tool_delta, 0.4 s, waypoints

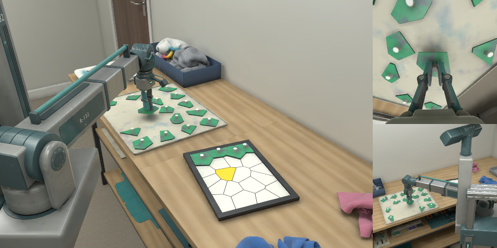R -183 681 1343, 0 100 0, -49 0 -87, 12. Base. Camera 743, -2 50 87, 100 3 0

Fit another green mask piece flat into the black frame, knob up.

R666537492500500467488 B500500500
